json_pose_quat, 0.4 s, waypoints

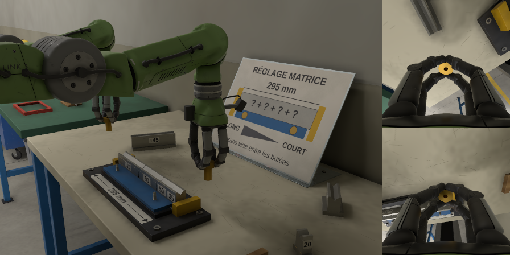R 561 -126 113, 1 0 -100, -19 -98 0, 0, tips 19 -8 146, 18 6 145, -18 6 145, -18 -8 145. L 522 350 114, 1 0 -100, -71 -71 -1, 0, tips 19 5 146, 18 -8 145, -18 -7 145, -18 6 145. Base. Camera 80 -773 441, 53 79 -29, 83 -56 -1
{"right": {"position": [0.561, -0.126, 0.113], "rotation": [0.000, -0.996, 0.094, -0.004], "gripper": 0.000, "thumb": [0.019, -0.008, 0.146], "index": [0.018, 0.006, 0.145], "middle": [-0.018, 0.006, 0.145], "ring": [-0.018, -0.008, 0.145]}, "left": {"position": [0.522, 0.350, 0.114], "rotation": [0.004, -0.924, 0.383, -0.003], "gripper": 0.000, "thumb": [0.019, 0.005, 0.146], "index": [0.018, -0.008, 0.145], "middle": [-0.018, -0.007, 0.145], "ring": [-0.018, 0.006, 0.145]}, "base": [0.000, 0.000, 0.000]}

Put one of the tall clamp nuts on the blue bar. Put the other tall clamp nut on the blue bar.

{"right": {"position": [0.492, -0.097, 0.110], "rotation": [-0.001, -0.984, -0.178, -0.001], "thumb": [0.018, -0.003, 0.143], "index": [0.018, -0.002, 0.141], "middle": [-0.018, -0.002, 0.141], "ring": [-0.018, 0.000, 0.142]}, "left": {"position": [0.484, 0.237, 0.111], "rotation": [0.001, -0.988, 0.153, -0.002], "thumb": [0.018, -0.001, 0.142], "index": [0.018, 0.002, 0.141], "middle": [-0.018, 0.001, 0.141], "ring": [-0.018, -0.003, 0.141]}}
